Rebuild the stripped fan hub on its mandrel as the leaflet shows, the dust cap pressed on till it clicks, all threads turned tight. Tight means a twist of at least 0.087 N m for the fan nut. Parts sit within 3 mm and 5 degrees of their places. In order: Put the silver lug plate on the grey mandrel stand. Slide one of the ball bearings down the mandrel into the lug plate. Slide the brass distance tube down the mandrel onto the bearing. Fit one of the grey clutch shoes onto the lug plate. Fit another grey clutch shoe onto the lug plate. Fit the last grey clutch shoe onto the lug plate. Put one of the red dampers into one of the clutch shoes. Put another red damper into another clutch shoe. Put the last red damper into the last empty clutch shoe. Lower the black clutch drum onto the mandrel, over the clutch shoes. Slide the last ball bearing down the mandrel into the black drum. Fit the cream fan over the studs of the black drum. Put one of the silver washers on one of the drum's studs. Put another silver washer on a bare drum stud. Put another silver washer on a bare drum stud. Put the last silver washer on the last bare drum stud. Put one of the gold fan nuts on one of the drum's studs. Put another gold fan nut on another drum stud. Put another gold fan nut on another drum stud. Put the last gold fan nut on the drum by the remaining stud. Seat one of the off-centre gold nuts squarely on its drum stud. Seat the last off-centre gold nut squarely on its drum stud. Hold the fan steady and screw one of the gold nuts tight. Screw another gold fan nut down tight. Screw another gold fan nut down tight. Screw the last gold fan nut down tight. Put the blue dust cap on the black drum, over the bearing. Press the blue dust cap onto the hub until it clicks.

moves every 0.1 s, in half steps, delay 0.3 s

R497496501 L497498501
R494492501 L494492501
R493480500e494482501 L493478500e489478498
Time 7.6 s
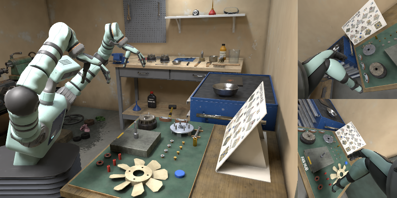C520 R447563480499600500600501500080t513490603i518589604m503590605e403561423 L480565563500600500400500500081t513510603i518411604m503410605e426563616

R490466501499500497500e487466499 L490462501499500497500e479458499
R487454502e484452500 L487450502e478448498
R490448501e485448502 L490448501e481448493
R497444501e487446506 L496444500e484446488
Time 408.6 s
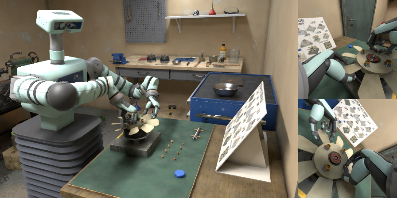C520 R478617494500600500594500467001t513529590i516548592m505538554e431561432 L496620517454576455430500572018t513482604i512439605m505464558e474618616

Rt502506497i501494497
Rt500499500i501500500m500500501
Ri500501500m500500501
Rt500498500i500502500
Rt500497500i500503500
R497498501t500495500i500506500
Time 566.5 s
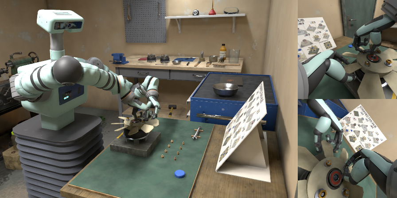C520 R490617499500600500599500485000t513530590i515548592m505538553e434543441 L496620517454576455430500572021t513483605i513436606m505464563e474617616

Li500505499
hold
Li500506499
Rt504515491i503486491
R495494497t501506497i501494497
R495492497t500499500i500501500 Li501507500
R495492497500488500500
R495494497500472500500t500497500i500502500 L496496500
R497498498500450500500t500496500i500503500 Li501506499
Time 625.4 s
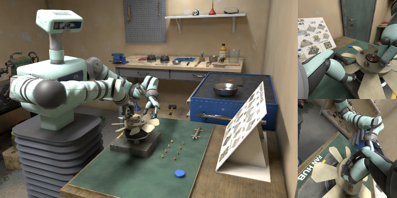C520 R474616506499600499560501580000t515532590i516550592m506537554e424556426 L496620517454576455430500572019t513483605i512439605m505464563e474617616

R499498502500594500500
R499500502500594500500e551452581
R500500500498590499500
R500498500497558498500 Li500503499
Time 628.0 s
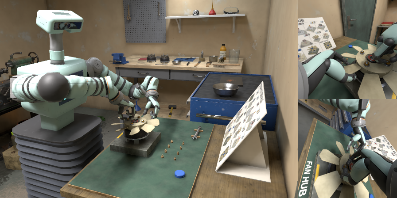C520 R473617506498600498584502554004t515528591i516551591m506538553e426553429 L496620517454576455430500572019t513483605i513439606m505464563e474618616

R499498502503394499500 Lt500498499i500503499
R498498503502396501500
R498498503502430501500
R496498502502472501500 Li500502500
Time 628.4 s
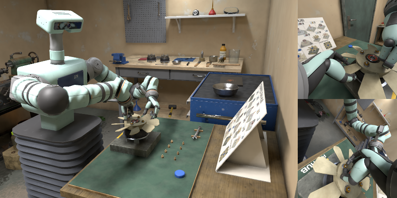C520 R474616506500600499521501598005t515527591i516552592m506538553e425562426 L496620517454576455430500572020t513483605i513439606m505464563e474618616

R496496500500494500500
Rm500500502 Lt500498500
R497498501
hold
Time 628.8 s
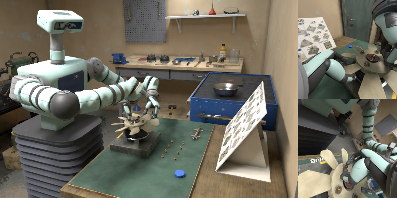C520 R474617506500600500479500598005t515527591i516552592m506538553e431569432 L496620517454576455430500572019t513483604i512439605m505464563e474617616

Rt500505500i500496500m500499508 Lt500498500
Ri500495500
Ri500497500
Rt500503500i500501500
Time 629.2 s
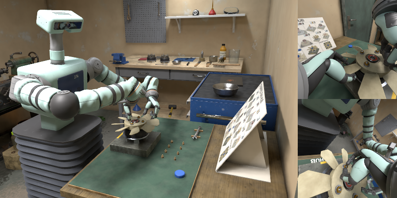C520 R474617506500600500479500598005t515527591i516552592m506537556e431569432 L496620517454576455430500572019t513483604i512439605m505464563e474617616

Rt500500499i500498499
Rt500502498i500495498m500500498
R498498499500502500500m500500497 Lt500498501
R498498499500508500500t500503498i501494497
R498498499500526500500i501494497m500500497 Li501502499
R499498497500558500500t500505498i501493497m500500497 Lt500497500
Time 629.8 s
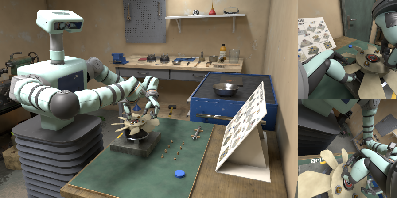C520 R474616507500600500479500598000t515531590i515550592m506536562e431569432 L496620517454576455430500572019t513483604i512439605m505464563e474618616

R498498496500582500500t501505498
R498498496500592500500m500500497
R498498496501594498500i502493496 Lt500497499i500503500
R497498498501592498500
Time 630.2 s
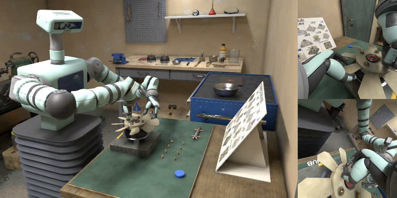C520 R474616507499600500502500600000t515531590i515549592m506537558e428567429 L496620517454576455430500572020t513483605i513438605m505464563e474618616

R496498500501592498500t500505498m500500498
R496498500503592499500 Li500504500
R496498500503592499500
R497498501501594498500i500493496m500501498
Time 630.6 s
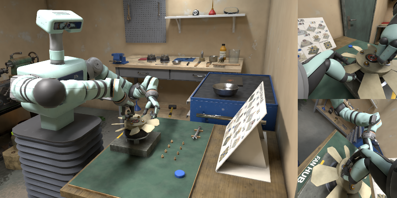C520 R474616506499600499567501575000t515531590i516549592m506537556e424555426 L496620517454576455430500572019t513482605i513438605m505464563e474618616

R497498501498594499500
R499498502498592499500
R499498502498578499500
R497498501498542499500 Lt499499500
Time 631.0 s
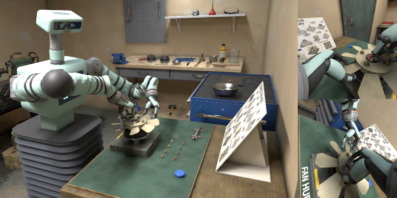C520 R473616506499600501599501513000t515530590i516549592m506537554e430551433 L496620517454576455430500572019t513482604i513438606m505464563e474617616

R498498499498514499500 Li500504499
hold
hold
R500498500500484500500t501504498i501497498
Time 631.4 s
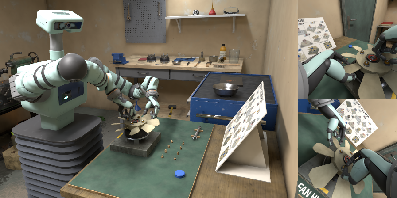C520 R473616506500600501592500461001t514530590i515548591m506538553e437542447 L496620517454576455430500572019t513482604i513438606m505464563e474618616

R499498502500464500500t500501500i500499500
R500498500500434500500t500499500i500501500
R500500500500408500500t500498500i500502500
R498500499500398500500t500497500i500503500e448550424
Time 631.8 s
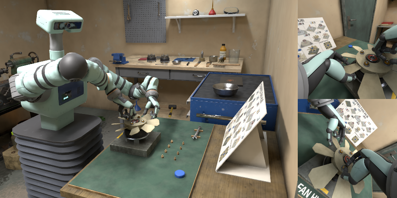C520 R473616506500600500593500464001t515529591i515548591m506538553e437543447 L496620517454576455430500572019t512482605i513438605m505464563e474617616

R498498499500394500500 Lt500499499
R498498499500396500500t500499500
R499498502503398499500
R502496501503400499500i499500500
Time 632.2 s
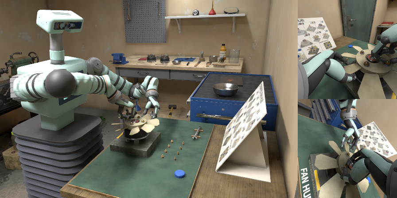C520 R474617506499600499597501526003t515528591i516550591m506538553e429552432 L496620517454576455430500572019t512483605i513439605m505464563e474618616

R502494501503400499500
R498498503502398501500 Lt501499501
R497498505502398501500
R498498503502430501500
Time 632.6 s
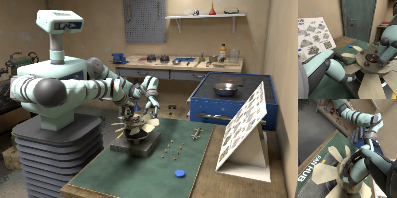C520 R474617506500600498550502587005t515527591i515551591m506538553e424557426 L496620517454576455430500572019t512483604i513439605m505464563e474618616

R497498501502472501500 Lt500497500
Li500502500
hold
Rt500502500i500498500m500499507
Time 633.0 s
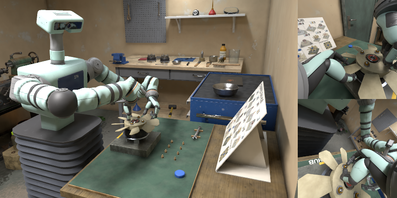C520 R474617506500600500484500599005t515527591i515551592m506538553e431567431 L496620517454576455430500572020t513484605i513439605m505464563e474618616

Rt500505500i501495500m499499510
Ri500499500
Rt500504500i500501500
R498498499t500503500 Lt500497500i501503500
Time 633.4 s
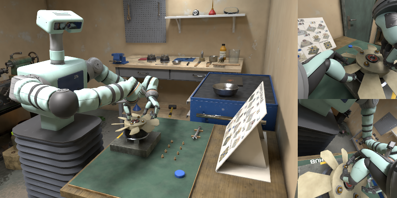C520 R474617506499600500482500598005t515527591i515551592m506537554e431568432 L496620517454576455430500572020t513483605i512439605m505464563e474618616

Rt500500499i500496499
Rt500501498i501493498m500500498
R497498501500506500500i501494498m500500497 Lt500497499
R498498499500514500500t501502498i501494497
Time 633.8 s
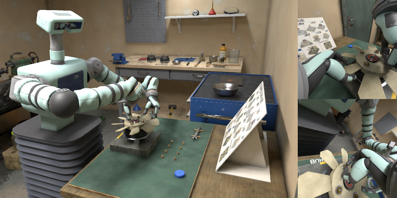C520 R474617506499600500482500598000t515531591i515551592m505536562e431568432 L496620517454576455430500572020t513483605i513439605m505464563e474618616

R499498497500540500500t501504498i501494497m500500497 Li500503499
R498498496498572499500
R498498496499588497500t500505498i501493497m500500497
R497498498501590498500 Lt499498500
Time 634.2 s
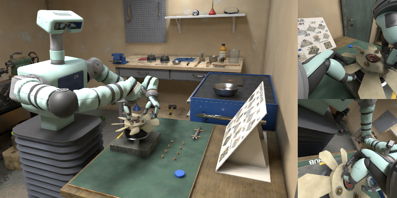C520 R474617507499600500487500599000t515531590i515549592m505536560e430567431 L496620517454576455430500572019t513482604i513439606m505464563e474618616

R497498498503590499500m500500497
R496498500503592499500
R496498500503592499500m500500498 Li500503500
R496498500501592498500
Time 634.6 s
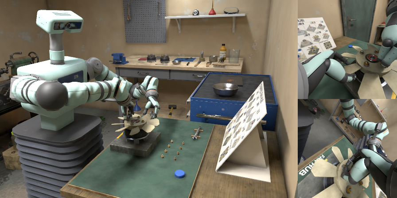C520 R474617506500600499546501589000t515531590i515549592m505537557e424557426 L496620517454576455430500572019t513482604i513439605m505464563e474618616

R497498501501592498500m500501498 Lt500498500
R497498501500592500500
R497498501500592500500 Li500503499
R496498502498588499500
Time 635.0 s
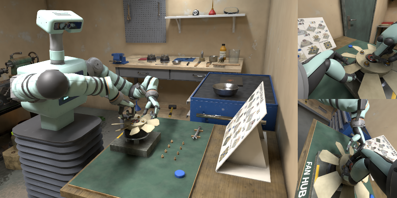C520 R474617506499600500593501538000t515530590i515549592m505537554e427551430 L496620517454576455430500572019t513482604i513439605m505464563e474618616

R499498502498560499500
R499498502498524499500
Li500503500
Lt500499500
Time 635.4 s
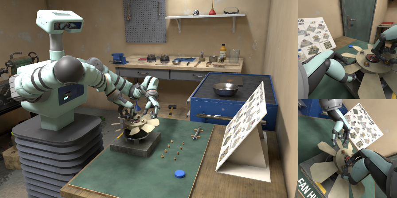C520 R473616506500600501595501470000t514530590i515548592m505537553e436542446 L496620517454576455430500572019t513482604i513439605m505464563e474618616

Rt501505498i501496497
R498498499498488499500t500502499i500498499
R498498499500470500500t500499500i500501500
R498498499500440500500
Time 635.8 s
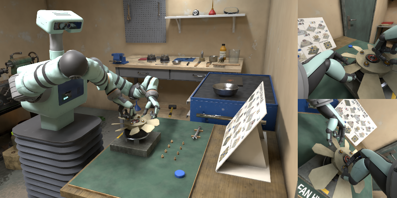C520 R473616506500600501592500460001t514529590i515548592m505537553e437540449 L496620517454576455430500572019t513482604i513438605m505464563e474618616

R498498499500412500500t500498500i500502500e457550417
R498498499500398500500t500497500i500503500 Li500504500
R498498499500394500500i500503500 Li500504499
R498500499502396501500t500499500i499503500m500500502
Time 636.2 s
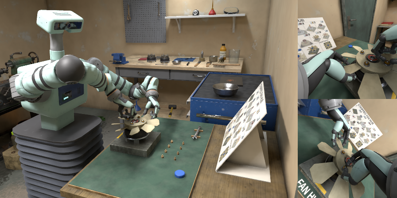C520 R474616506500600500599500484001t514529590i515548592m505537553e435545442 L496620517454576455430500572019t513482605i513438605m505464563e474618616

R499498502502400501500
R501496503503402499500e495546485
R502496501503398499500
R499498502502394501500m500499504
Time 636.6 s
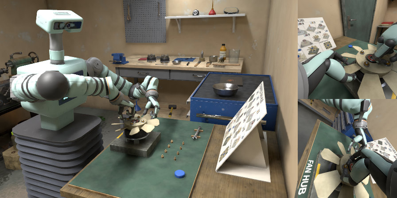C520 R473617506499600499581502559006t514526590i515552592m505537553e425552428 L496620517454576455430500572019t513483605i512439605m505464563e474617616

R498498503502392501500
R497496505503420502500i500499500m500499504
R498496503502464501500
hold
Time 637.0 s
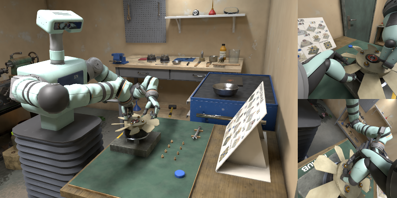C520 R474617506500600499516501599006t514526590i515553592m505537555e427563428 L496620517454576455430500572019t513483605i512439605m505464563e474618616

Rm500500502 Li500503500
hold
R497498501 Lt500498499
Rt501503500i501496500m500501502 Li501503500
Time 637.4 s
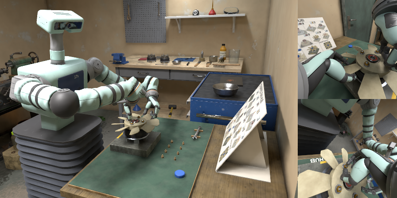C520 R474617506500600500480500598005t514526590i515552592m505536559e431568432 L496620517454576455430500572019t513483605i512439605m505464563e474617616

Rt501504500i501495500
Ri501495500 Li501502500
Rt500503500i500500499m500500501
Rt500503500 Lt500498500
hold
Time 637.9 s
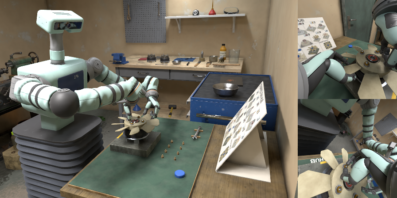C520 R474617507500600500480500598002t515528590i515551592m505537562e431568432 L496620517454576455430500572019t513483604i513439606m505464563e474618616

Rt500498500i500499500
Rt500500499i500496499m500500499
Rt501502498i501493497m500500497 Li500502499
Rt501505497
R498496499500502500500i501494497m500500497 Lt500498500
R497496498500506500500i501493497m500500497 Lt500499501
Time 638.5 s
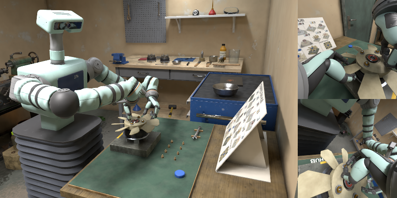C520 R474617507500600500480500598000t515530590i515551592m505537562e431568432 L496620517454576455430500572019t513482604i513439606m505464563e474618616

R497498498500518500500 Li499503500
R498498499500550500500m500500497
R498498496500580500500
R498498496501590498500
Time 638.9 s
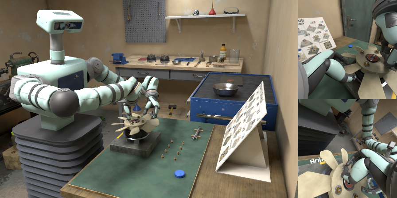C520 R474617507500600500482500598000t515531589i515550592m505537558e431567432 L496620517454576455430500572019t513483604i513439605m505464563e474618616

R497498498501592498500t500505498m500500498 Lt500497500
R497498498503592499500
R496498500503592499500 Lt500497499i501503499
R496498500501592498500m500501498
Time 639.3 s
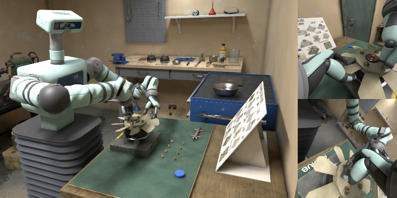C520 R474617506500600499534501594000t516531589i515549592m505537556e425560427 L496620517454576455430500572020t513483605i512438605m505464563e474618616

R497498501501592498500
R497498501501592498500
R497498501500592500500
R498498503500592500500 Li500503500
